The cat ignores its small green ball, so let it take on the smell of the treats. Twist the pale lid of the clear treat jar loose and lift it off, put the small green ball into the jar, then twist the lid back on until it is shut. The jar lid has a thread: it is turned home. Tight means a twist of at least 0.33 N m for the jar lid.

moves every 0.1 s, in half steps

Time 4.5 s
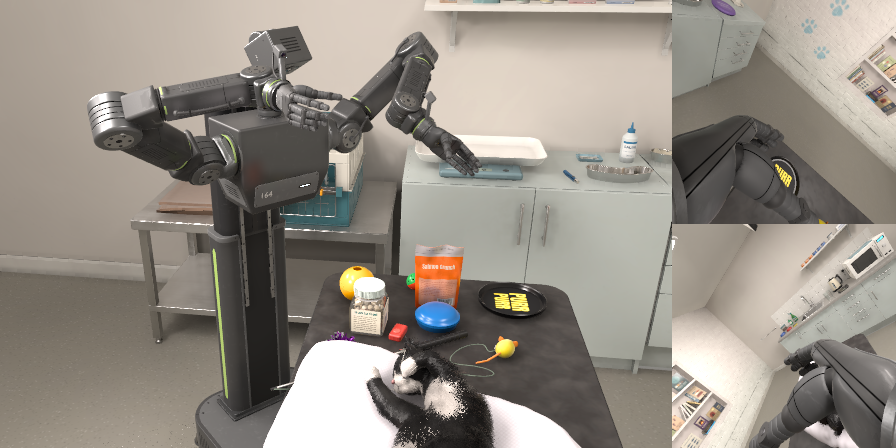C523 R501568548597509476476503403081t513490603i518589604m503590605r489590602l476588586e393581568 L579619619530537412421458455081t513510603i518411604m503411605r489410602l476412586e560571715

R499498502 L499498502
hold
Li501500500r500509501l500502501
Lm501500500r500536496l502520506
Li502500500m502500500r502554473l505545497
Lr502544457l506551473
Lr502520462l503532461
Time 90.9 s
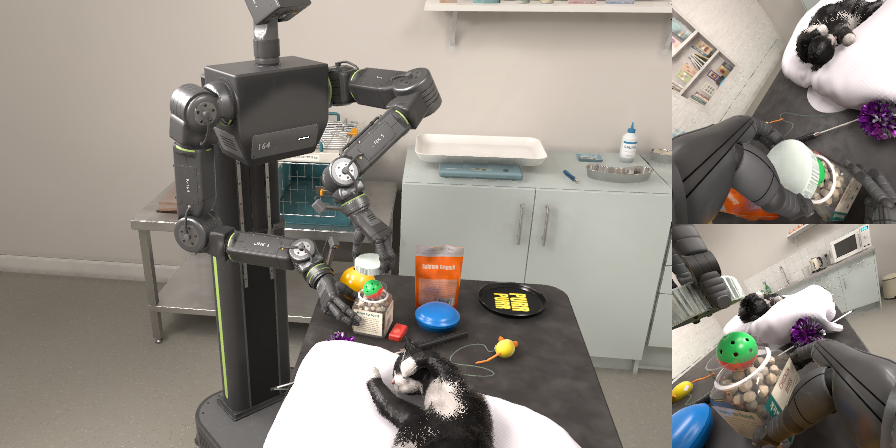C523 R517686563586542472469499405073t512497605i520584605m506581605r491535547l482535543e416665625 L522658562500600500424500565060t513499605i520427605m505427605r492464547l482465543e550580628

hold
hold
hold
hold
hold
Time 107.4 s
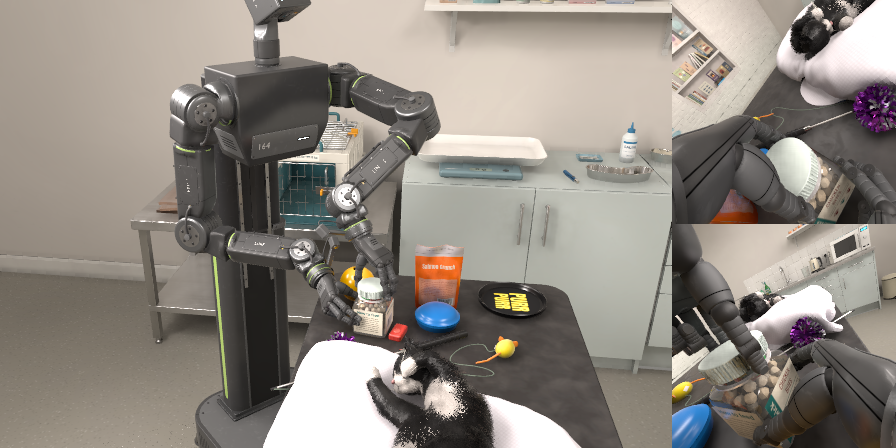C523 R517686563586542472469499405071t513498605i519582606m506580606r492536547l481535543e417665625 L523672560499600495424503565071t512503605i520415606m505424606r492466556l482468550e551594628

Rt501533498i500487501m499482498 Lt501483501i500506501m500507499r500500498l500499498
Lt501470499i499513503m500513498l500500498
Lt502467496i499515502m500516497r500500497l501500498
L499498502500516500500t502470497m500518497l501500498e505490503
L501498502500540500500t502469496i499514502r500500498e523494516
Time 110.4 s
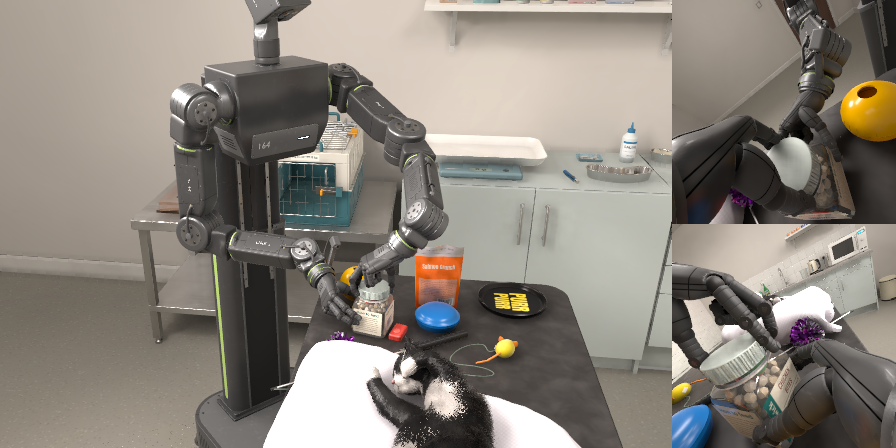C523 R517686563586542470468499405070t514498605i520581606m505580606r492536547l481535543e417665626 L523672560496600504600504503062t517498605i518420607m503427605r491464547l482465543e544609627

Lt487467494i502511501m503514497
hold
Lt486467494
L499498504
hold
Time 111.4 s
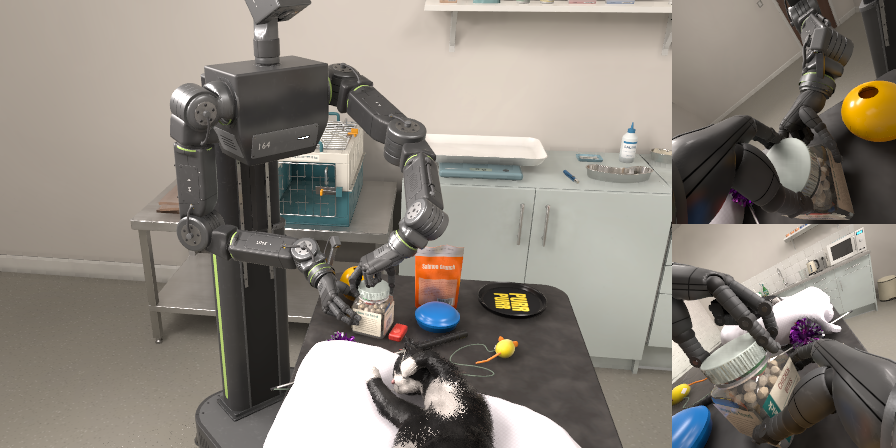C523 R517686563585542470467499406070t514498605i520581606m505580606r492536547l481535543e418665627 L523672560496600504600504503062t514498605i519420607m504426605r491464547l482465543e544609627

hold
Lt485467494m504515497
hold
Rt496533498m501481498
hold
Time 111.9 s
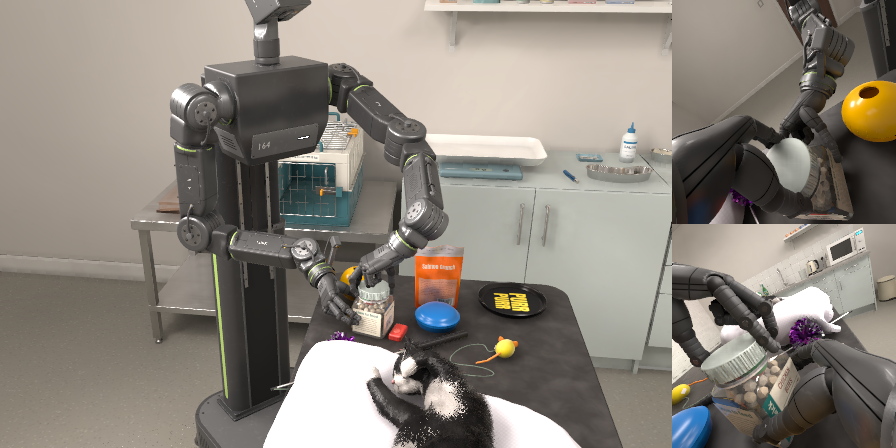C523 R517686563585542469467499406070t514499605i520581605m505580606r492536547l481535543e418665627 L523672560496600504600504504062t513498605i519420607m504426605r491464547l482465543e544609627

hold
hold
Rt495533498i501488502
hold
hold
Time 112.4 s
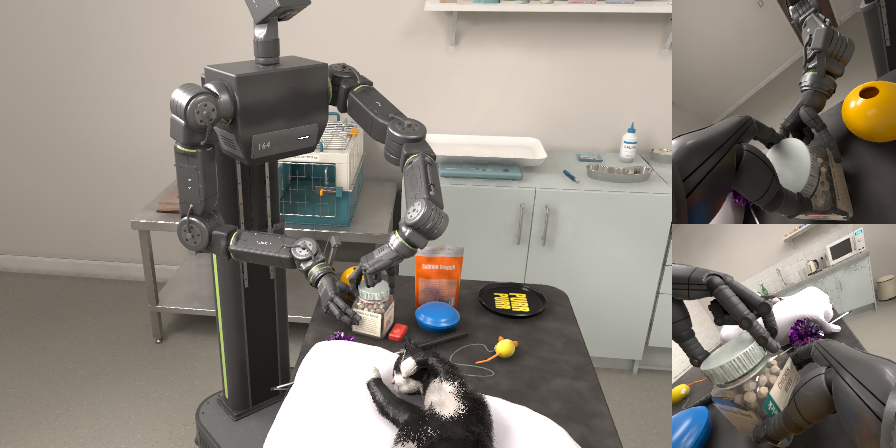C523 R517686563585542469467499406070t513499605i520582606m506580605r491536547l481535543e418665627 L523672560496600504600504504062t513498605i519420607m505426605r491464547l482465543e544609627

hold
hold
hold
Rt494532498
Li501510501m503515498
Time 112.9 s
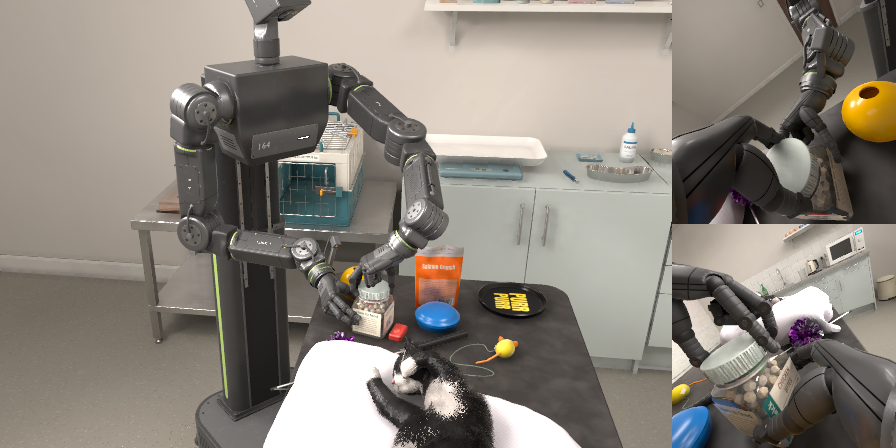C523 R517686563585542469467499406070t513499605i521582606m506580605r492536547l481535543e418665627 L523672560496600504600504504062t513498605i519420607m505426605r491464547l482465543e544609627

hold
hold
hold
hold
hold
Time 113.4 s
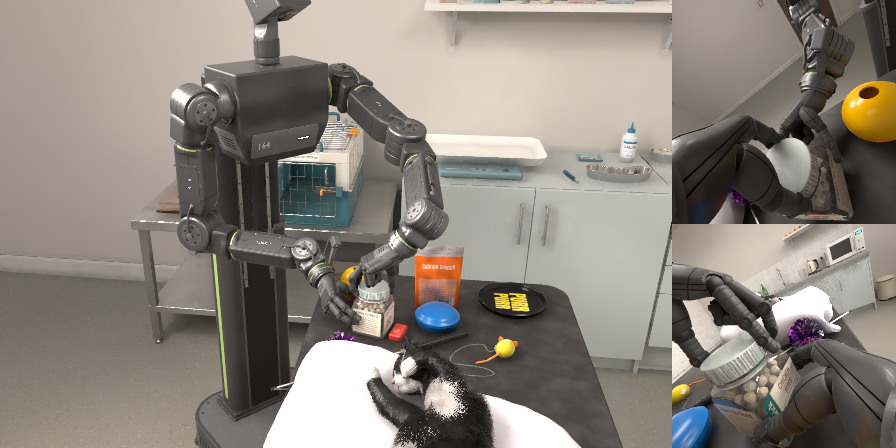C523 R517686563585542469467499406070t513499605i521582606m506580605r492536547l481535543e418665627 L523672560496600504600504504062t513498605i520420607m504426605r491464547l482465543e544609627

hold
hold
hold
hold
hold
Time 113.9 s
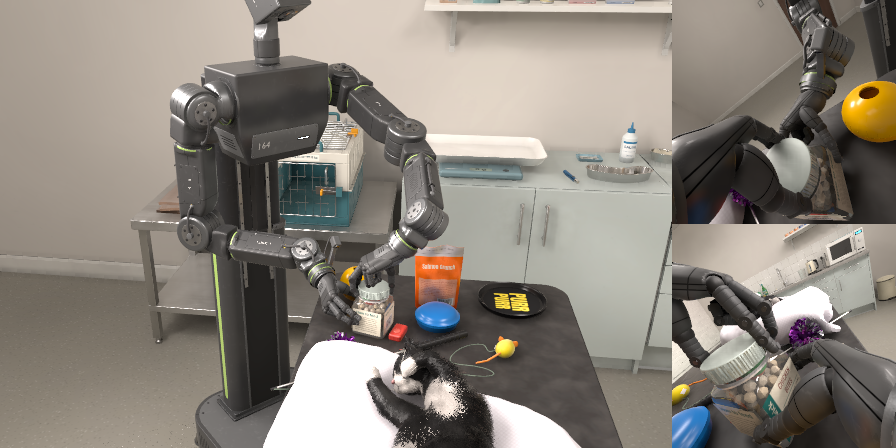C523 R517686563585542469467499406070t513499605i521582606m506580605r492536547l481535543e418665627 L523672560496600504600504504062t513498605i520420607m504426605r491464547l482465543e544609627

hold
hold
hold
hold
hold
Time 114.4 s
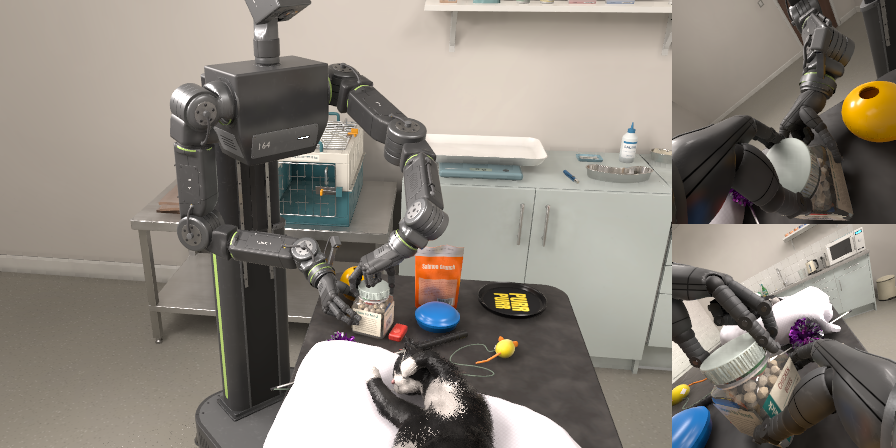C523 R517686563585542469467499406070t513499605i521582606m506580605r491536547l481535543e418665627 L523672560496600504600504504062t513498605i520420607m504426605r491464547l482465543e544609627

hold
hold
hold
hold
hold
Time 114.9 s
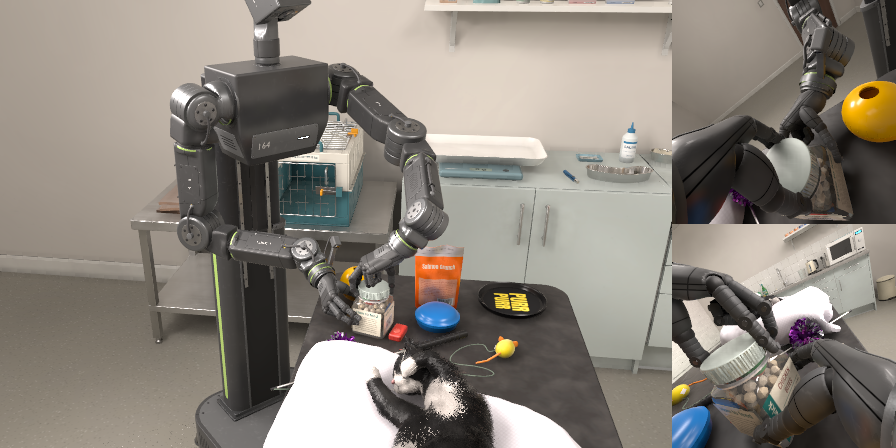C523 R517686563585542469467499406070t513499605i521582606m506580605r491536547l481535543e418665627 L523672560496600504600504504062t513498605i520420607m504426605r491464547l482465543e544609627

hold
Li501509501m504515497
hold
hold
hold
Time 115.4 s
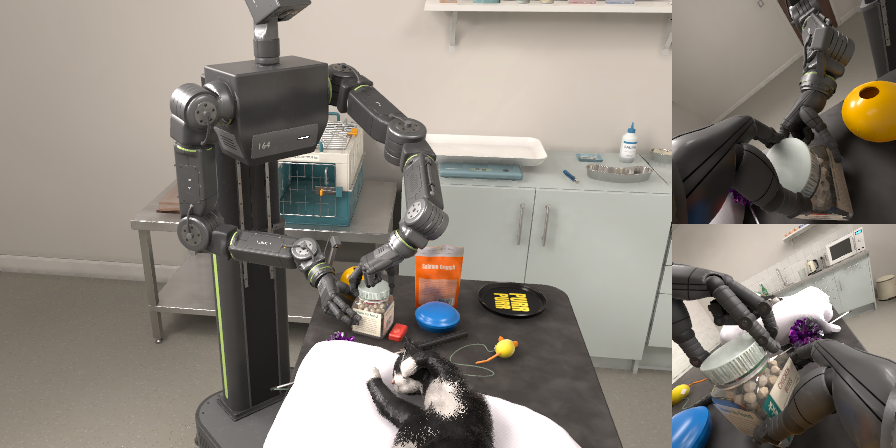C523 R517686563585542469467499406070t513499605i521582606m506580605r491536547l481535543e418665627 L523672560496600504600504504062t513498605i520420607m505426605r491464547l482465543e544609627

hold
hold
hold
hold
hold
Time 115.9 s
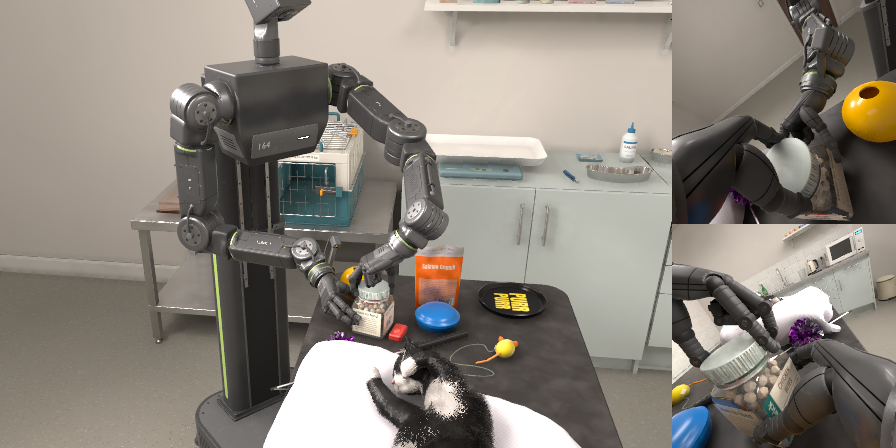C523 R517686563585542469467499406070t513499605i521582606m506580605r492536547l481535543e418665627 L523672560496600504600504504062t513498605i520420607m505426605r491464547l482465543e544609627

hold
hold
hold
hold
hold
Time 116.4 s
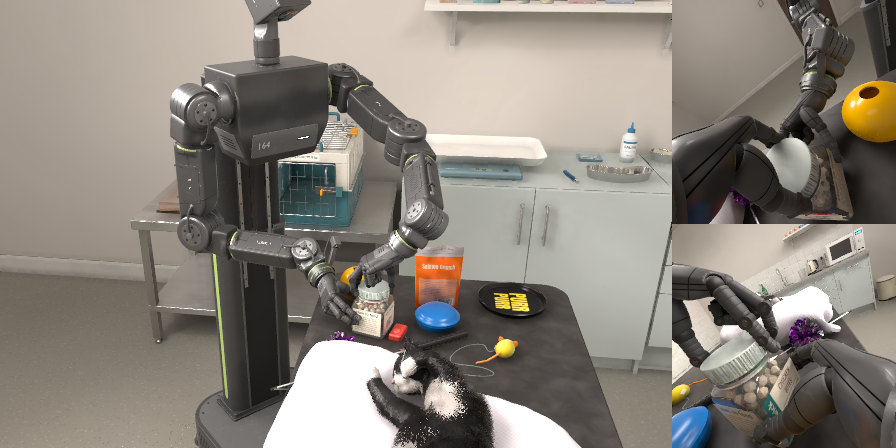C523 R517686563585542469467499406070t513499605i521582606m506580605r492536547l481535543e418665627 L523672560496600504600504504062t513498605i520420607m505426605r491464547l482465543e544609627

hold
hold
hold
hold
hold
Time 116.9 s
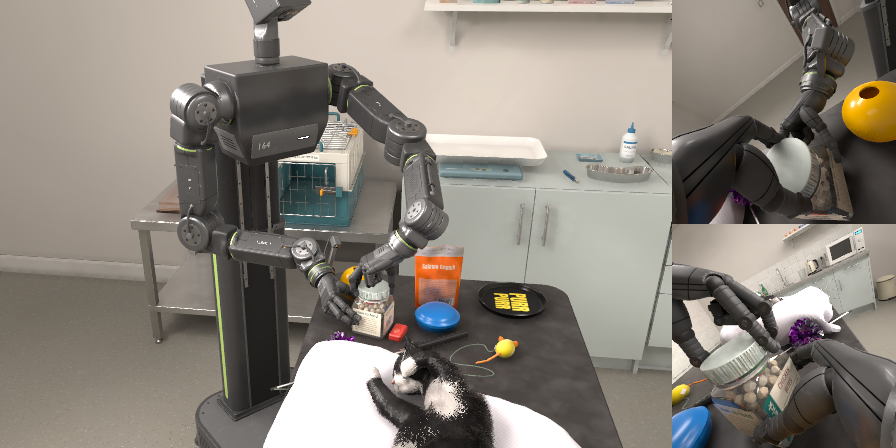C523 R517686563585542469467499406070t513499605i521582606m506580605r492536547l481535543e418665627 L523672560496600504600504504062t513498605i520420607m505426605r491464547l482465543e544609627

hold
hold
hold
hold
hold
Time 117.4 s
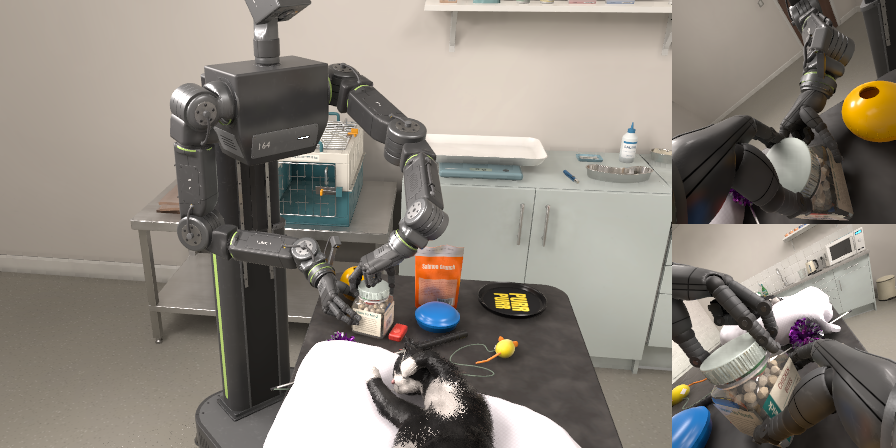C523 R517686563585542469467499406070t513499605i521582606m506580605r492536547l481535543e418665627 L523672560496600504600504504062t513498605i520420607m505426605r491464547l482465543e544609627

hold
hold
hold
hold
Li501508501m503515498
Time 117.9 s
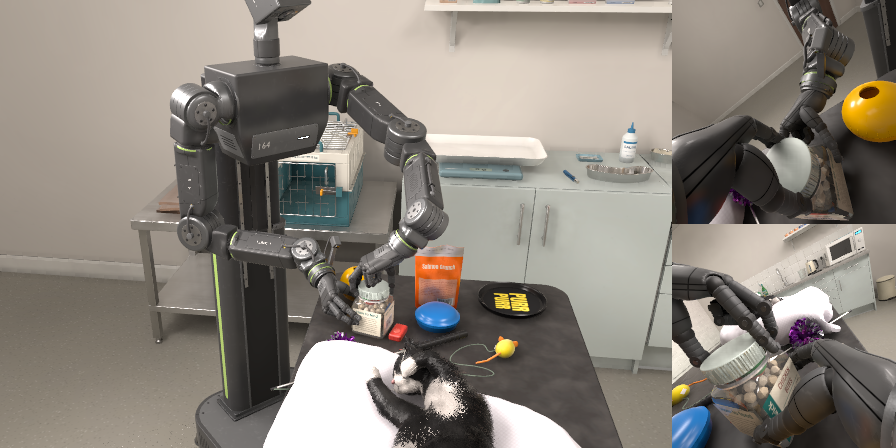C523 R517686563585542469467499406070t513499605i521582606m506580605r492536547l481535543e418665627 L523672560496600504600504504062t513498605i520420607m505426605r491464547l482465543e544609627

hold
hold
hold
hold
hold
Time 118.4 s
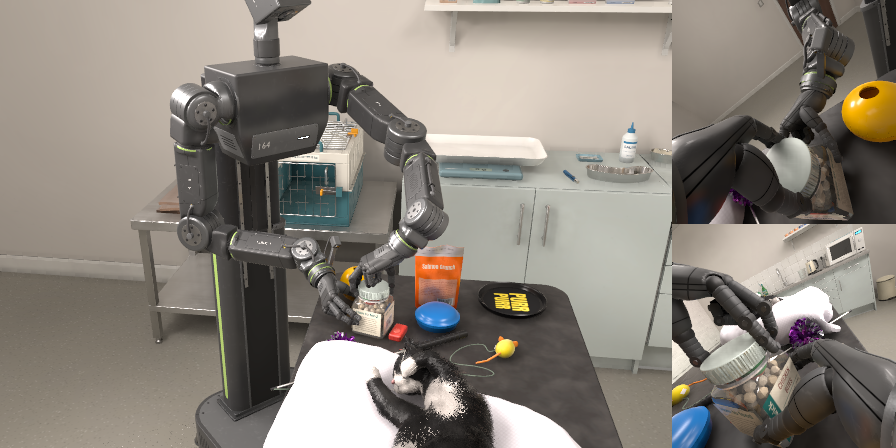C523 R517686563585542469467499406070t513499605i521582606m506580605r492536547l481535543e418665627 L523672560496600504600504504062t513497605i520420607m505425606r491464547l482465543e544609627

hold
hold
hold
hold
Rt494532498i499488502m501480499
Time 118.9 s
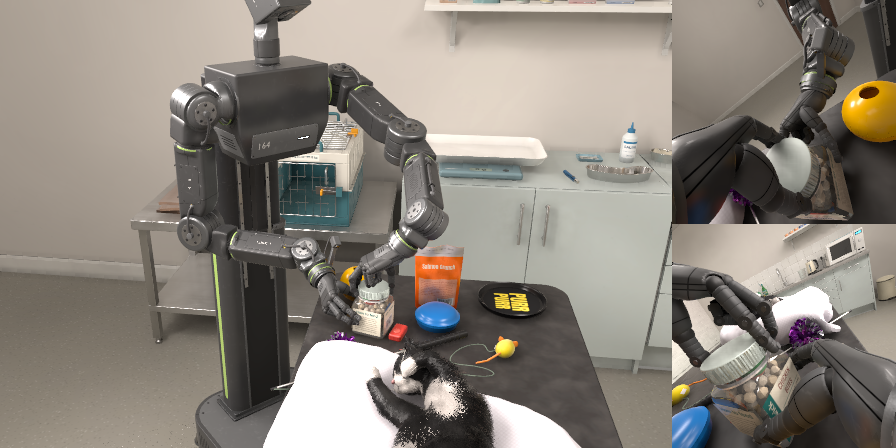C523 R517686563585542469467499406070t513499605i521582606m506580605r492536547l481535543e418665627 L523672560496600504600504504062t513497605i520420607m505425606r491464547l482465543e544609627

hold
hold
hold
hold
hold
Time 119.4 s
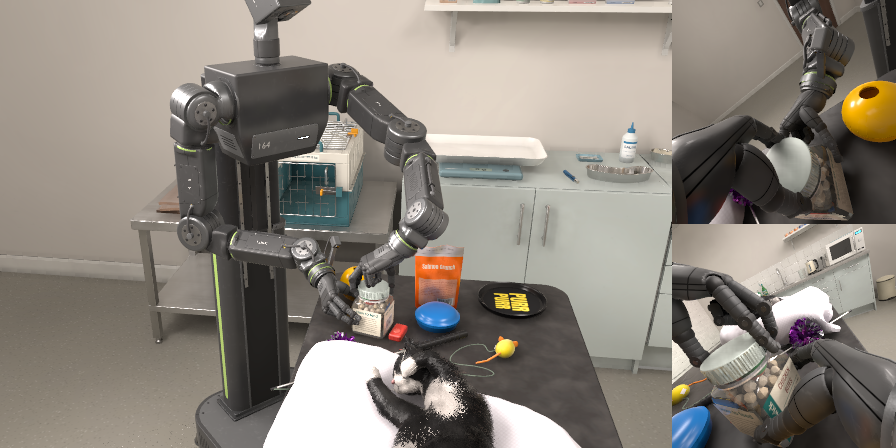C523 R517686563585542469467499406070t512499605i520582606m506580606r492536547l481535543e418665627 L523672560496600504600504504062t513497605i520419607m505425606r491464547l482465543e544609627

Rt496522500i499492501m500486500 Lt494477498i500505501m502511499
Rt499506501i500498501m500496501 Lt497493500i500501500m501503500
Rt500499500i500501500m500501500 Lt500501500i500499500m500499500
Rt500499500i500501500m500501500 Lt498502500i500499500
Rt500500501i500501500m500502500 Lt498501500m501498500
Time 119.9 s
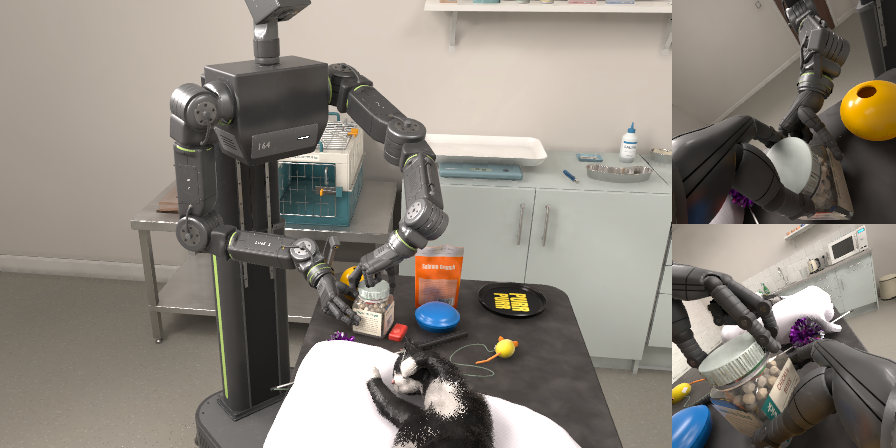C523 R517686563586542471468499405076t513495604i520584605m506582606r492536547l481535543e417665626 L523672560496600504600503502067t514500605i520418606m505424606r491464547l482465543e544609627

Rt500499500i500502500m500502500 Lt498502500m501498500
Rt500497499i500503499m500507500r500500501l500500501 Lt499507500i500498500m500491500r500500501l500500501
Rt500496499i500503499l500499503 Lt500509499i500496499m500487500r500502503l500501503
Rt500495498i499502499m499505499r500498505 Li500495498r500501503l500502505
Rt500497499i499503499r500499503l501499504 Lt500504499i500495498m500495499r500501505l500501503
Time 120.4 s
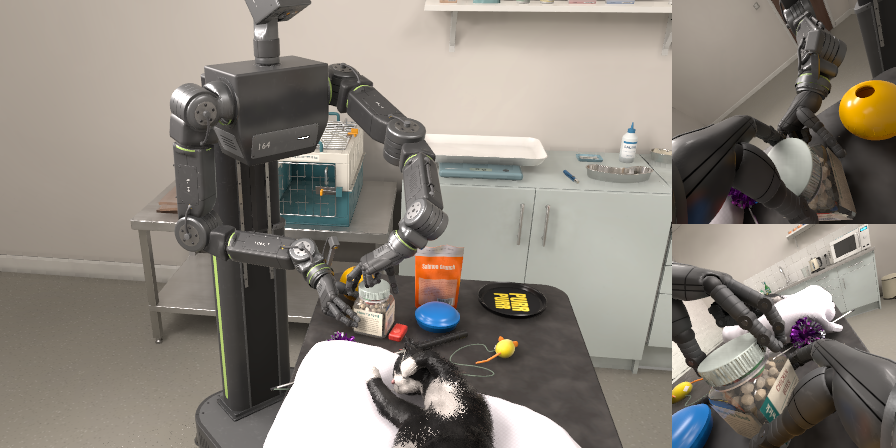C523 R517686563586542472469500405081t513490603i520588605m506589605r492535550l481534545e417665626 L523672560497600504600503501081t513509604i520415606m505411606r491465550l481467546e543609626

Rt500499500r500497504 Lr500501504
Ri500501499r500498503l500500502 Li500496499r500500503l501500501
Rl500500501 Lr500500502
Rl500500501 Li500496499r500500502l500500501
Rr500501501l500500501 Ll500500501
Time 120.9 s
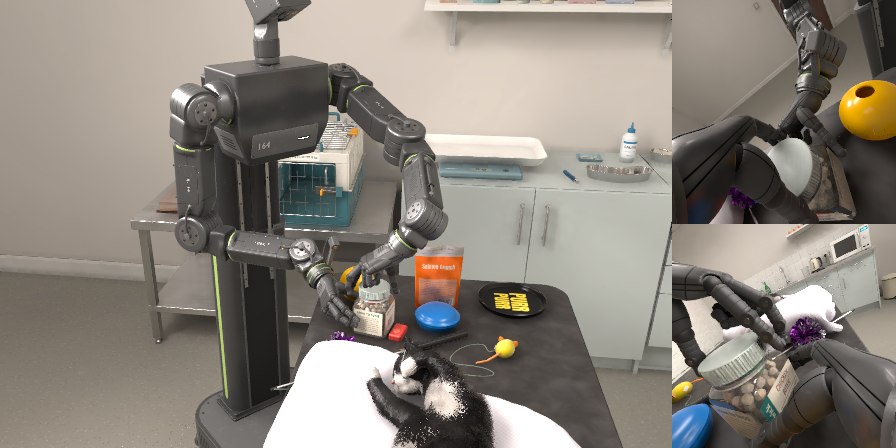C523 R517686563586542472469500405081t513489603i520589604m505590605r492533554l482533548e417665626 L523672560497600504600503501081t513510603i520412605m505410605r491466555l482467548e543609626

Ll500500501
Rr500501501l501500501 Ll500500501
Ll500500501
Rr500500501
Ll501500501
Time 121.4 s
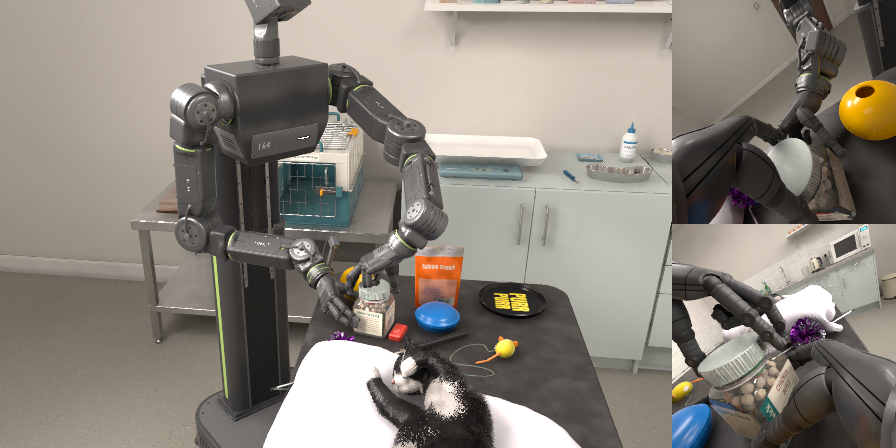C523 R517686563586542472469500405081t513489603i520589604m505590605r492533555l482533549e417665626 L523672560497600504600503501081t513510603i520411604m505410605r491466555l482467549e543609626

hold
hold
hold
L497498505
hold
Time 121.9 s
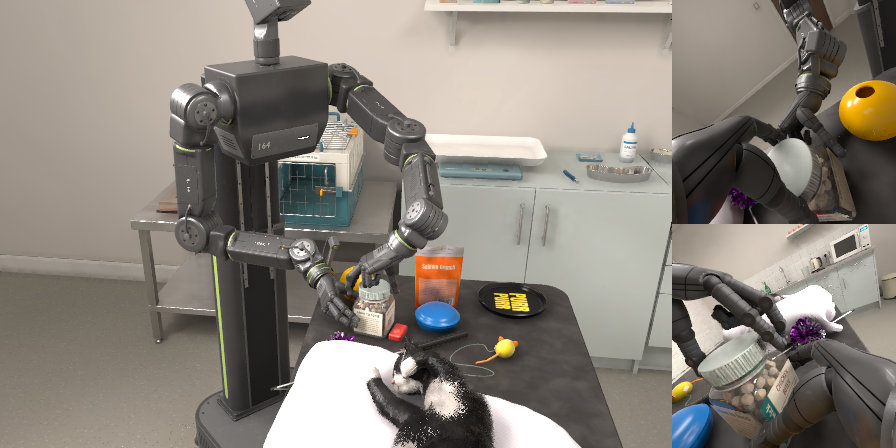C523 R517686563586542472469500405081t513489603i520589604m505590605r492533555l482533550e417665626 L523672560497600504600503501081t513510603i520411604m505410605r491466555l482467550e544609627

hold
hold
hold
R491496505 L499490502
R479492508e479500498 L499478502
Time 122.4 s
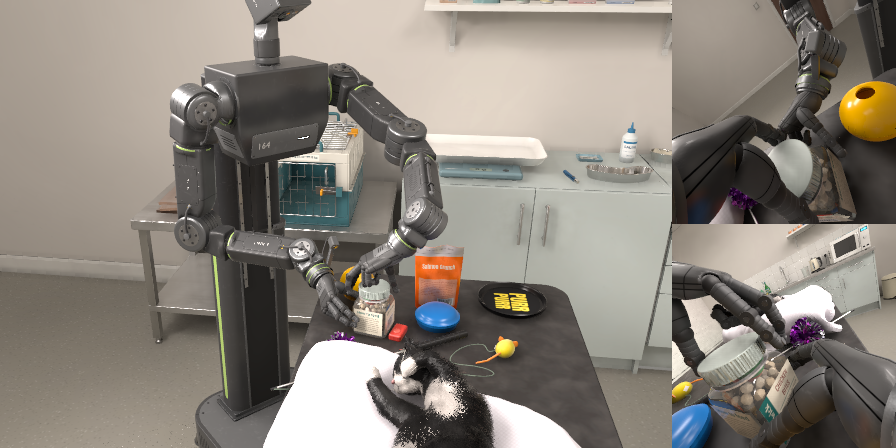C523 R516686563586542472469500405081t513489603i520589604m505590605r492533555l482533550e416665626 L523671560497600504600503501081t513510603i520411604m505410605r491466555l482467550e544609627

R464486514e459496493 L499458504
R455478517e448494494 L502442506
R452462520e448492498 L507436510499492498500e545460519
R455444517e452492499 L511438518499482498500e559458531
R463428515e460492497 L517440524498470499500e572458549
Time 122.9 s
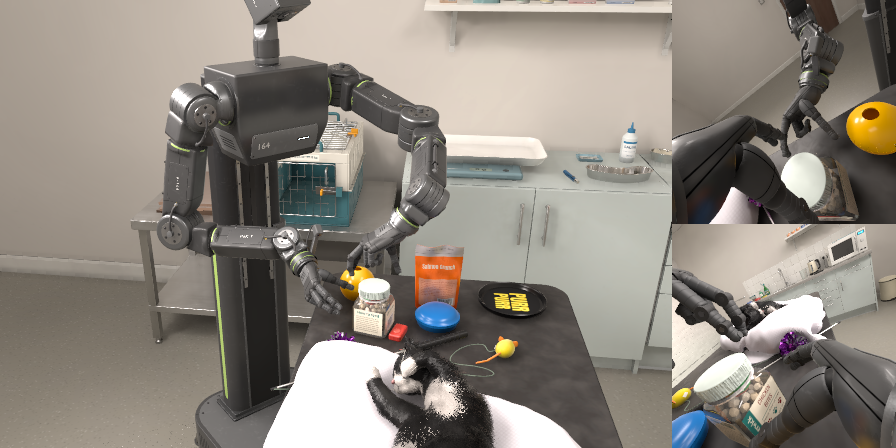C523 R506679566586542472469500405081t513489603i520589604m505590605r492533555l482533550e406663625 L524659562498600504600502507081t513510603i520411604m505410605r491466555l482467550e552602630

R470422512e469492494 L523440531498464499500e574458558
R478436510e479494493 L526440532498462499500
R485456506 L526440532498462499500
R491476505 L523446529498464499500
L520454526498470499500
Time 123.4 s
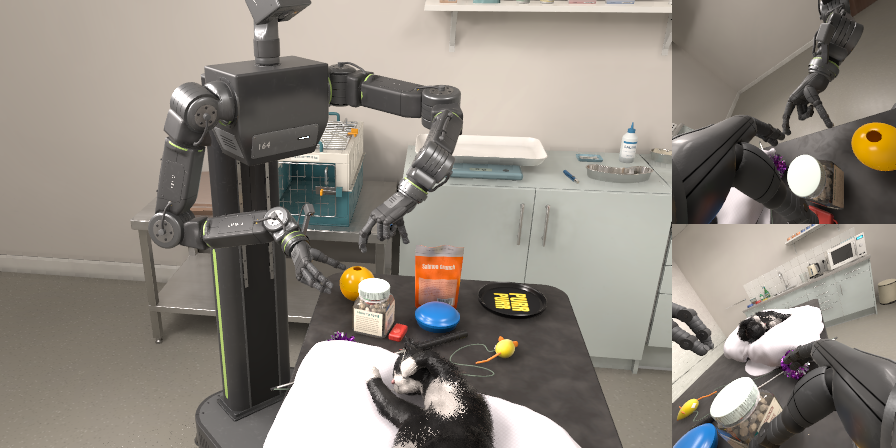C523 R502668568586542472469500405081t513489603i520589604m505590605r492533555l482533550e401662624 L530647568499600501594500535081t513510603i520411604m505410605r491466555l482467550e567592644

L514468519498478499500
L510478512500486500500
L504488507500492500500
hold
hold
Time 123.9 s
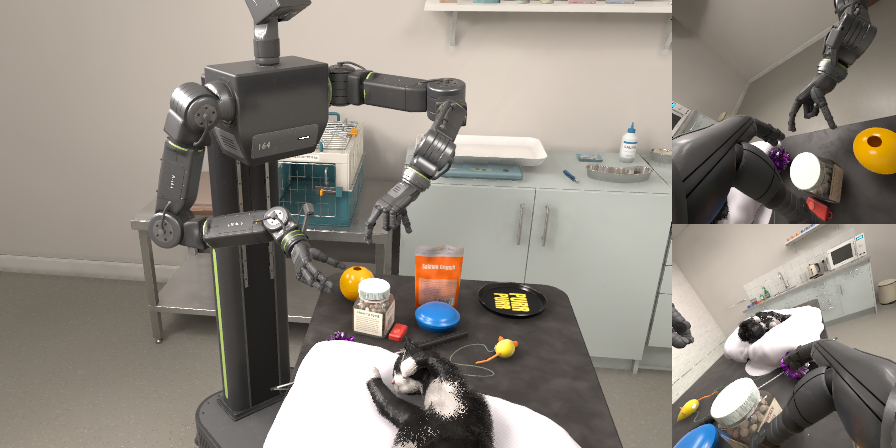C523 R502668568586542472469500405081t513489603i520589604m505590605r492533555l482533550e401662624 L531643570500600500590500543081t513510603i520411604m505410605r491466555l482467550e571589649

hold
hold
hold
hold
hold
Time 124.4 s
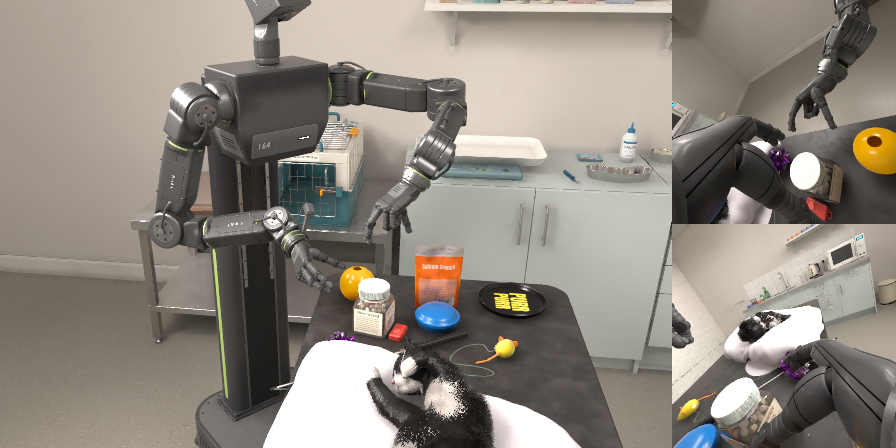C523 R502668568586542472469500405081t513489603i520589604m505590605r492533555l482533550e401662624 L531643570500600500590500543081t513510603i520411604m505410605r491466555l482467550e571589649

hold
hold
hold
hold
hold
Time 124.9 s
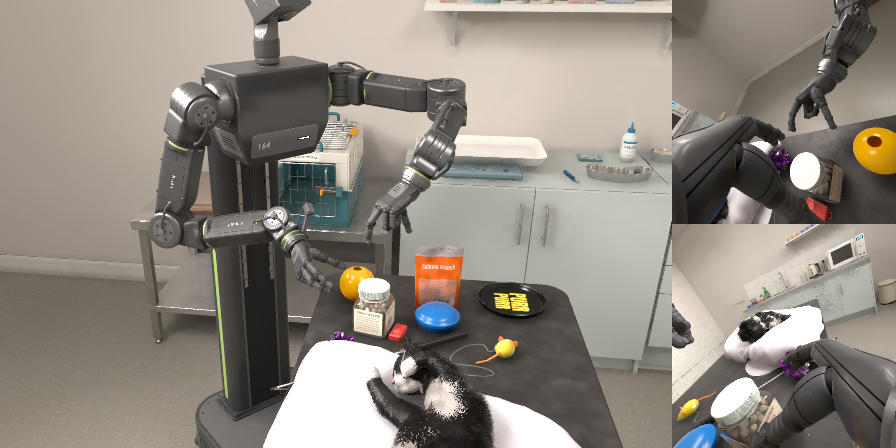C523 R502668568586542472469500405081t513489603i520589604m505590605r492533555l482533550e401662624 L531643570500600500590500543081t513510603i520411604m505410605r491466555l482467550e571589649

hold
hold
hold
hold
hold
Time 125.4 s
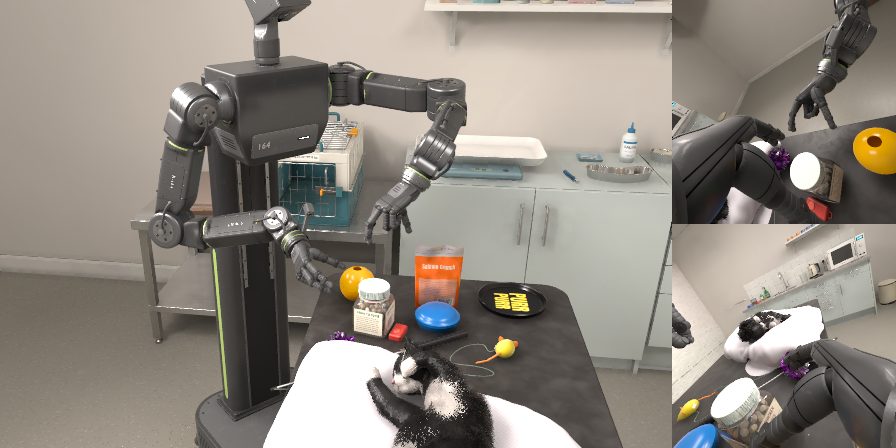C523 R502668568586542472469499405081t513489603i520589604m505590605r492533555l482533550e401662624 L531643570500600500590500543081t513510603i520411604m505410605r491466555l482467550e571589649

done
